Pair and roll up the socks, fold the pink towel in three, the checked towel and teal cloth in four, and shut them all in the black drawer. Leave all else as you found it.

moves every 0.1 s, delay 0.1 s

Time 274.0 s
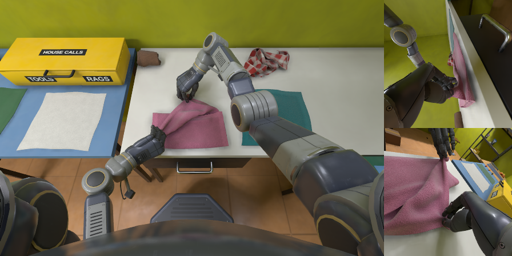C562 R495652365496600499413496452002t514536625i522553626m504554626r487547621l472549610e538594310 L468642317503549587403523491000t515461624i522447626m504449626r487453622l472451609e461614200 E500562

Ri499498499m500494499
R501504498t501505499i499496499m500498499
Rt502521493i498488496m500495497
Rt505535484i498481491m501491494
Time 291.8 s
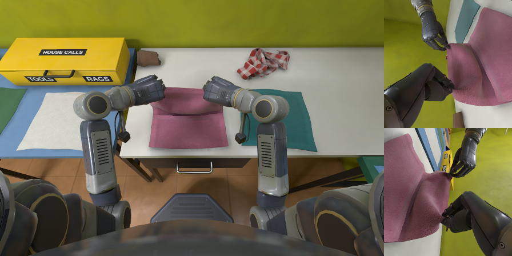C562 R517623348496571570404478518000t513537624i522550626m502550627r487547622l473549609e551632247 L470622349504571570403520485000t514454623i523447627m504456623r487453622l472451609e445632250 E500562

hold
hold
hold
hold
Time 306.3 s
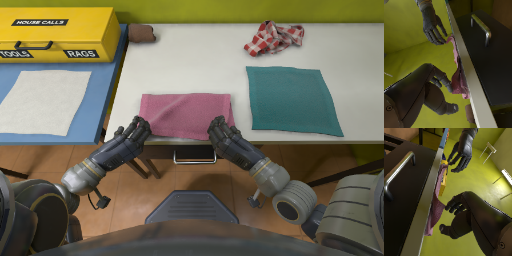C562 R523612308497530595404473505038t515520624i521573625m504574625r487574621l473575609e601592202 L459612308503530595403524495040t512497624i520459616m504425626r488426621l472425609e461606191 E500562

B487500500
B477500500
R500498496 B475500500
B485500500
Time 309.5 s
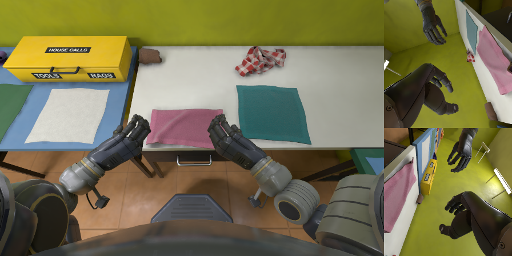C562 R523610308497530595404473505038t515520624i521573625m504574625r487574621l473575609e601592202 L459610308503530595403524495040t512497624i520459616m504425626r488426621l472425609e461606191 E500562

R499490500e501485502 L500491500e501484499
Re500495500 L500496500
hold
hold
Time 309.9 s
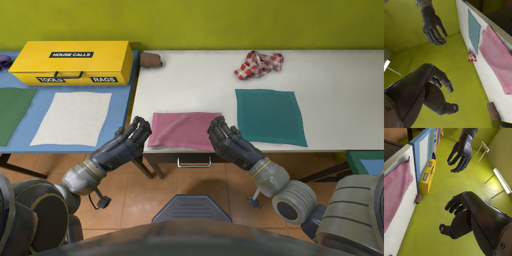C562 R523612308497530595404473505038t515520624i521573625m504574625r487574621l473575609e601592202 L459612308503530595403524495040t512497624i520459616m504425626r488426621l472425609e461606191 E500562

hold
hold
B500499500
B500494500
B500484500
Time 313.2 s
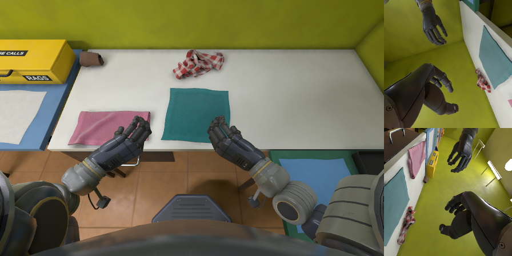C562 R523612308497530595404473505038t515521624i521573625m504574625r487574621l473575609e601592202 L459612308503530595403524495040t512497624i520459616m504425626r488426621l472425609e453604188 E500562

Le472490491
Le471489492
Rt500496500i500504500m500504500r500504500l500505500 L500500501t503490501i501482507m500495500r500493500l500493500e473490494
R501500503498502502500t500493500i500507500m500506500r500507500l500507500 L502500503498498498500t503490500i502466509e481495498
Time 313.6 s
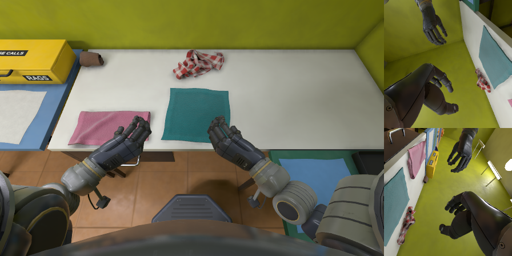C562 R523612308497530595404473505040t515520624i521574625m504575625r487575621l473577609e601592202 L459612308503530595403524496041t513495624i521455618m504423626r488425622l472423609e441600185 E500562

R502499506496504504500l500506500 L505500507496496497500t502492500i500470507
R503499510494507506500r500503500 L509500511494494495500i499478503
R505500513492509508500 L511500515492492493500
R505500514491510509500 L512499516491491491500i500495500
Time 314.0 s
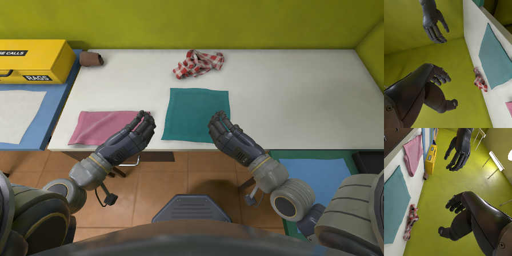C562 R525612312503538593408465517051t515514624i521580625m504580625r487581621l473583609e591598197 L462612313497539592406530485052t515487624i521421626m504420626r487420621l472418609e435602187 E500562

R504500514491510509500 L512499517491491491500
R504500514491510509500 L511500516491491491500
R505501514491510509500 L511501516491490491500
R505502514491510509500 L511502516491490492500
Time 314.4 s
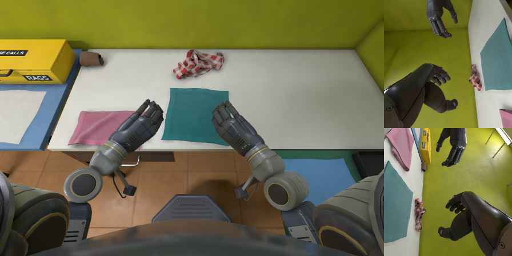C562 R527613318511551585417457536051t515514624i521580625m504580625r487581621l473583609e568609194 L467613320491551585414540467052t515487624i521420625m504420626r487419621l472418609e442611195 E500562

R505502514491510510500 L510502516490491492500
R505502514491511510500 L509503516490491491500
R504503514491510509500 L508504516491491491500
R504504514491510509500 L508504516491491492500
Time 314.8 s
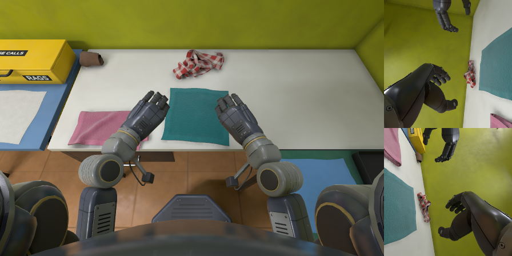C562 R529614324515564575431452555051t515514624i521580625m504580625r487581621l473583609e548616199 L471614327487564575426544449052t515487624i521420625m504420626r487419621l472418609e455619205 E500562

R504504514491510509500 L508504515491491492500
R504504514491510509500e475512524 L507504515491491491500
R504505514492510509500 L507505515491492491500
R503505514492510509500 L506506515491491491500
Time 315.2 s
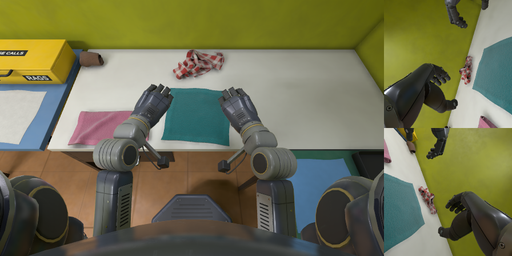C562 R531617329516574565446452569051t515514624i521580625m504580625r487581621l473583609e539620207 L474617332486575565437544436052t515487624i521420625m504420626r487419621l472418609e458624214 E500562

R503506513491510510500 L506506514491491491500
R503506513491511510500 L506506514491491491500
R503508513491510509500 L505507514491491491500
R503508513492510509500 L504508514491491491500
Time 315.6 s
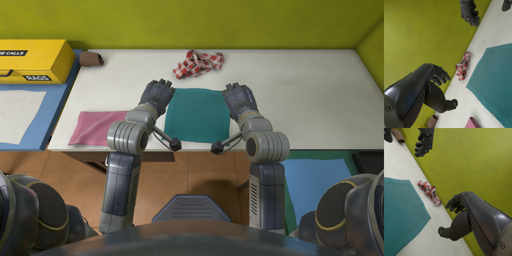C562 R532621335514586550466457584051t515514624i521580625m504580625r487581621l473583609e537627222 L477621339488586550455540421052t515487624i521420625m504420626r487419621l472418609e451631233 E500562

R502508513492510509500 L503509514491491491500
R501509513491510510500 L502509513491491492500
R502509512491510510500 L502509513491491492500
R502510512491510509500 L502510513491491491500
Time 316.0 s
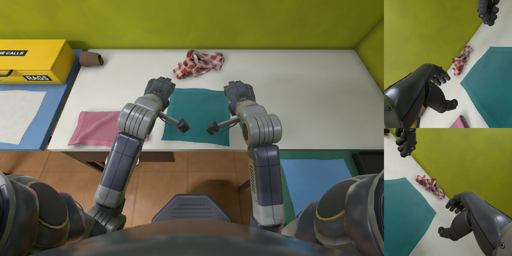C562 R533625341508593536486465593051t515514624i521580625m504580625r487581621l473583609e548632237 L478625345493593536471533410052t515487624i521420625m504420626r487419621l472418609e438632251 E500562

R501511512491510509500 L502511513491491491500
R501512512491509508500 L501512513491492493500
R501515512491507506500e531495534 L500515513490494495500
R501525513490504503500e522495526 L500525513490496497500
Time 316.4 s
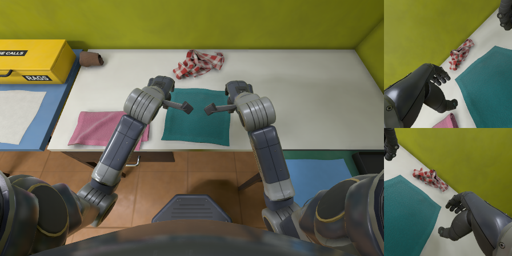C562 R533630345502597524501476597051t515514624i521580625m504580625r487581621l473583609e560632248 L478630350499597524484524404052t515487624i521420625m504420626r487419621l472418609e433630260 E500562

R500535513489501501500 L500535512490499498500
R499538511490500501500 L500538510490500499500
R500536508492500500500 L499536509492500500500
R500527506494500500500 L500527506494500500500
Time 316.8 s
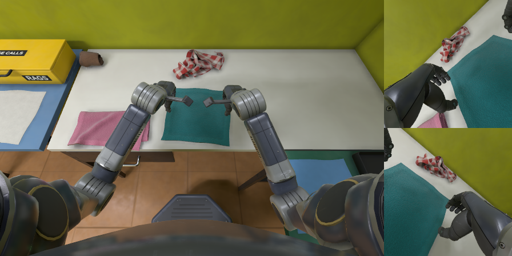C562 R534645350500600508503492600051t515514624i521580625m504580625r487581621l473583609e567630257 L478645355501600508487508401052t515487624i521420625m504420626r487419621l472418609e431628266 E500562

R500517504496500500500 L500517503496500500500
R500508501 L500508501
R500502499
hold
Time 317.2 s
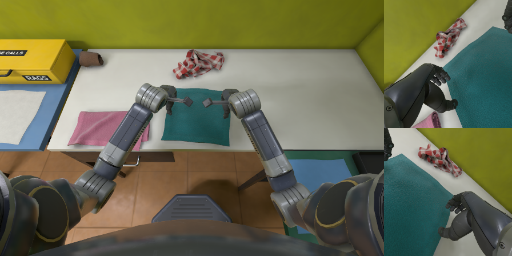C562 R534652351500600503503497600051t515514624i521580625m504580625r487581621l473583609e568629258 L478652356501600503487503401052t515487624i521420625m504420626r487419621l472418609e431628267 E500562

hold
hold
hold
R500503499 L500503500
R500507499 L500507500
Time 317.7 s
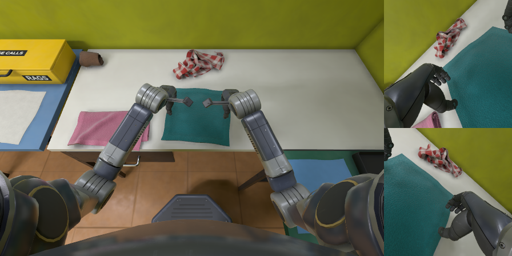C562 R534653351500600503503497600051t515514624i521580625m504580625r487581621l473583609e567630258 L478653356501600504487504401052t515487624i521420625m504420626r487419621l472418609e432628267 E500562

R500513500 L500513500
R500516500 L500517500
R500517500 L501517500
R500514500 L500514500
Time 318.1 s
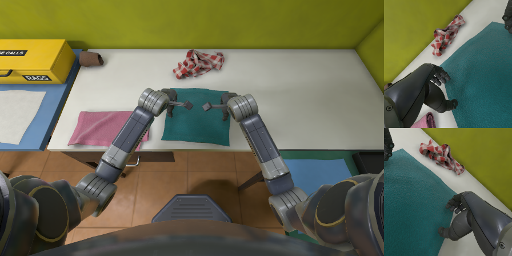C562 R534659352500600503503497600051t515514624i521580625m504580625r487581621l473583609e566630255 L479660357501600503487504401052t515487624i521420625m504420626r487419621l472418609e433628265 E500562

R500510500 L500510500
R500506499 L500506499
R500503499 L500503499
Rm500501500
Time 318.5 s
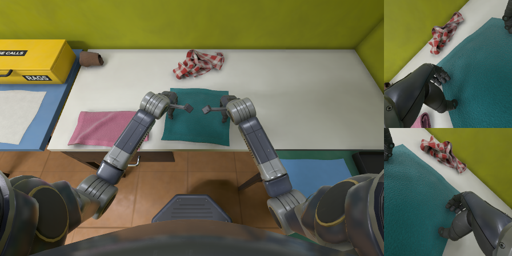C562 R534662352500600503503497600051t515514624i521580625m504580625r487581621l473583609e565631255 L479662357501600504487504401052t515487624i521419625m504420626r487419621l472418609e433629265 E500562

hold
Rt499499500
Rt500504500i500496500m500496500r500496500l500496500 Lt500495500i500504500m500504500r500504500l500504500
Rt500505500i500495500m500495500r500495500 Li500505500m500505500r500505500
Ri500495500m500495500r500495500l500496500 Li500505500m500505500r500505500l500504500
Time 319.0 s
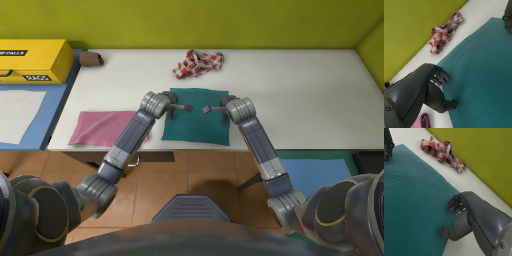C562 R534662352500600503503497600051t515514624i521579625m504579625r487580621l473582609e565630255 L479662357501600504487504401051t515487624i521420625m504420625r487420622l472419609e433629265 E500562

Rt500505500i500495500m500495500r500495500l500496500 Lt500495500i500505500m500505500r500505500l500505500
Ri500495500m500495500r500495500l500496500 Li500505500m500505500r500505500
Rt500504500i500495500m500495500r500495500l500495500 Lt501495500i500505500m500505500r500505500l500505500
Rt500505500i500495500m500495500r500495500l500495500 Li500506500m500505500r500505500l500505500
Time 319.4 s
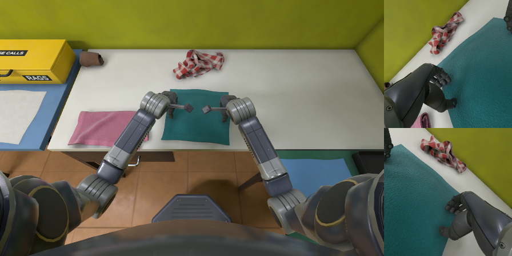C562 R534662353500600503503497600041t515516624i521573625m504573625r487573621l472576609e565631255 L479662357501600504487504401042t514484624i521427626m504427625r488427622l472425609e433629265 E500562

Ri500495500m500495500r500495500l500495500 Lt501495500i500506500m500505500r500505500l500505500
Rt500505500i500495500m500495500r500495500l500495500 Lt500495500i500506500m500505500r500505500l500505500
Rt500505500i500494500m500495500r500495500l500495500 Lt500495500i500506500m500505500r500505500l500505500
Rt500506500i500494500m500495500r500495500l500495500 Lt500494500i500506500m500505500r500505500l501506500
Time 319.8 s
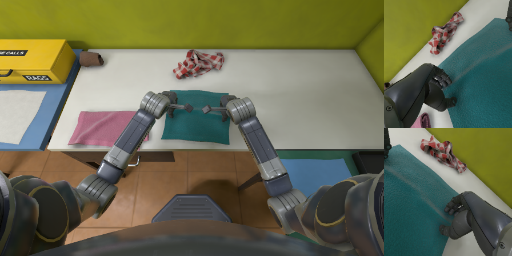C562 R534662353500600503503497600031t515520624i521566626m504566625r487566621l472569609e565631255 L479662357501600504487504401032t515481624i521434626m504434625r488434622l472432609e433629265 E500562

Rt500506500i500494500m500495500r500495500l500495500 Lt500494500i500507500m500505500r500505500l501506500
Rt500506500i500494500m500495500r500495500l500494500 Lt500493500i500507500m500505500r500505500l500506500
Rt500506500i500494500m500495500r500495500l500494500 Lt500493500i500508499m500505500r500505500l500505500
Rt500507500i500493500m499495500r500495500l500494500 Lt500492500i500508499m500505500r500505500l500506500
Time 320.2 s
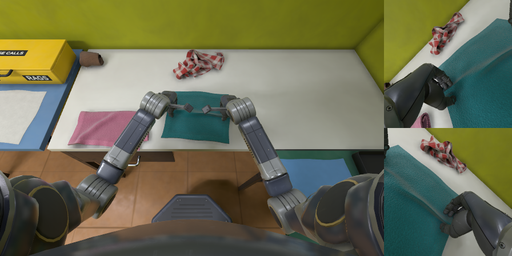C562 R534662353500600503503497600020t515525625i521559626m505560625r487560622l472562609e565631255 L479662358501600504487504401021t515476625i521440626m504440625r488441622l472440609e433629265 E500562

Rt500507500i500493500m499495500r500495500l500494500 Lt500492500i500507500m500505500r500505500l500506500
Rt500507500i500493499m500495500r500495500l501494500 Lt500492500i500506500m500505500r500505500l500506500
Rt500508500i500492498m500494500r500495500l501494500 Lt500491499i500507498m500506499r500505500l500506500
Rt500503499m500494499r500495500l500494500 Lt500494499i499504499m500506500r500505500l500505500
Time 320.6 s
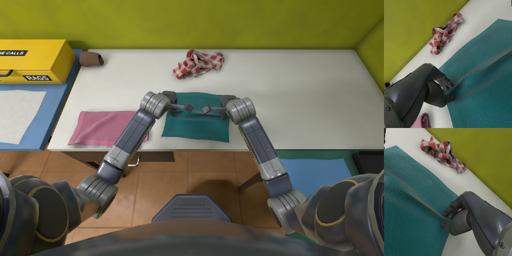C562 R534662353500600504503496600010t515529625i521553626m504555626r487553622l472554610e565631255 L479662358501600504487504401010t515471626i522447626m504445626r487447622l472447610e433629265 E500562

Rt500503499m500493499r500495500 Lm500506499r500505500
Rt500514497i499495498m501496498r500496500 Lm500504499
Rt502527492i498489496m501493496 Lt502479494i499509496m500505497
Rt504538484i498483492m501490494 Lt503466487i499516493m500508495
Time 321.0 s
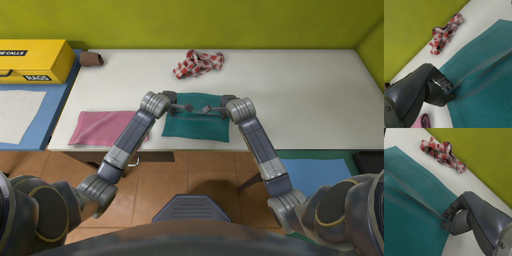C562 R534662353500600504503496600005t515531625i521549625m504552626r487548622l472549610e565631255 L479662358501600504487504401008t515472626i521449626m504448626r487452622l472451610e433629265 E500562

Rt505539482i498480491m501489494 Lt505457481i498521490m501511494
Ri498479490 Lt505461482
Rt505538482m501489494
Rm500488494 Lt505463482m500513493
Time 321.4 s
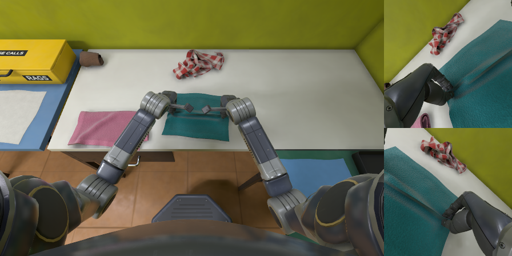C562 R533662353500600504503496600002t515534625i521550625m505552626r487548622l472549609e565631255 L479662358501600504487504401002t515465625i521449626m505447627r487452622l472451610e433629265 E500562

Li498521490
Rt505538482
Rt505539481i497479489 Lt505463482
Li498522490
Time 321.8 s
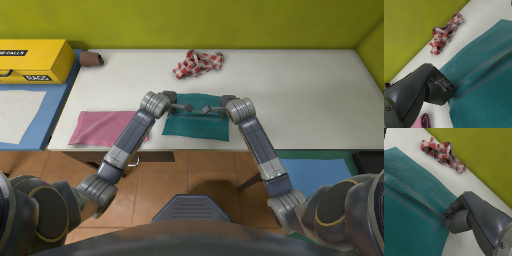C562 R533662353500600504503496600001t515534625i521550625m502551626r487548622l472549609e565631255 L479662358501600504487504401001t515465625i521449626m502447626r487452622l472451610e433629265 E500562

R501501499i497478489 L499502499t505462482
R501497499 L499498499m503513494
R501490500e506498505 L499492498
R501483500e509497509 L500484498t505462481
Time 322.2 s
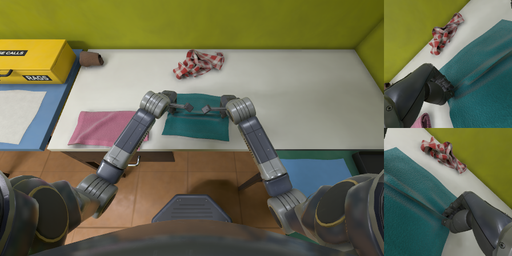C562 R533661352500600503503497600001t515535625i521551626m501551626r487547622l472549609e565630255 L479661357501600504487504401001t515465625i521450625m501447626r487452622l472451610e433629265 E500562

R501478499 L500478499i498522489
R500477499 L500477499t505462481
R500477500500499500500 L499478498500499500500
R500478501500498500500 L499478499m504513493
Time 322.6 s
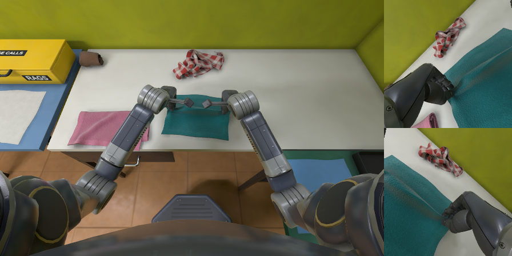C562 R533653352500600504503496600001t515535625i521551626m501551626r487547622l472549609e568629259 L479653357501600504487504401001t515464625i521449626m501448627r487453622l472451610e432628268 E500562

R500478501500498500500 L499477499500498500500
R500478501500498500500 L500478498
R500478501500498500500 L500478498500498500500
R500478501500498500500 L499478498
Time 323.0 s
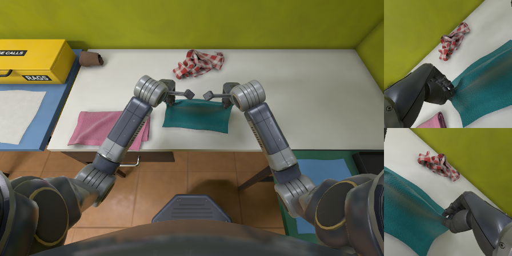C562 R533642353500600504500496600001t515535625i521551626m501551626r487547622l472549609e572626266 L479642356501600504490504401001t515464625i521449626m502448627r487453622l472451610e431625273 E500562

R500478502500498500500 L500478498500498500500e495492516
R500478502500498500500 L500478498e495491516
R499479502 L499480499500499501500
R500482502500499500500 L499482499500499500500
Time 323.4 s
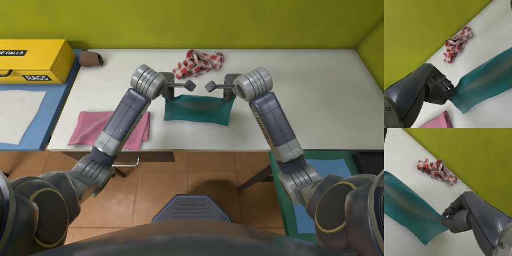C562 R533633354500600504497496600001t515535625i521551626m501551626r487547622l472549609e574623273 L479633356501600504492504400001t515464625i521449626m502448627r487453622l472451610e430622279 E500562

R500486501e507491513 L499485498500499500500
R500489501500499500500e506493510 L500490498500499500500
R500494500 L500494499
hold
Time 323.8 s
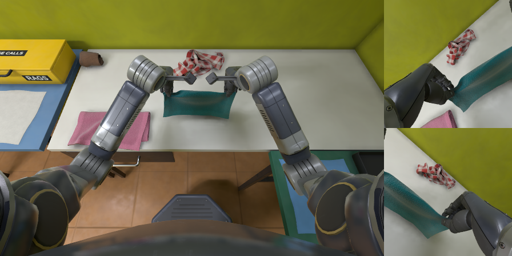C562 R533627355500600504496496600001t515535625i521551626m501551626r487547622l472549609e576621277 L479628356501600504494504400001t515464625i521449626m502448627r487453622l472451610e430621282 E500562

R500499499
hold
hold
hold
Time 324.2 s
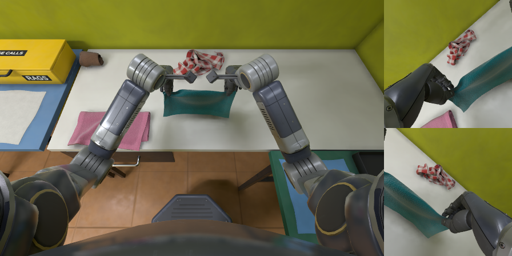C562 R533627355500600504496496600001t515535625i521551626m501551626r487547622l472549609e576620277 L479627356501600504494504400001t515464625i521449626m502448627r487453622l472451610e430621282 E500562

hold
R501500498 L499499498
hold
hold
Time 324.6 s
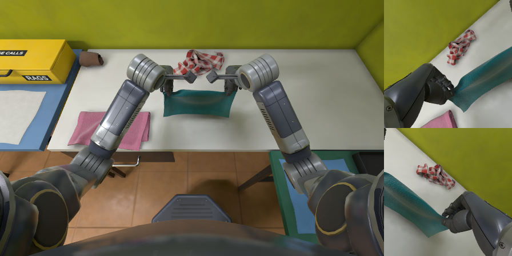C562 R533627355500600503496497600001t515535625i521551626m501551626r487547622l472549609e576621277 L479627355501600504494504400001t515464625i521449626m502448627r487453622l472451610e430621282 E500562

hold
hold
hold
hold
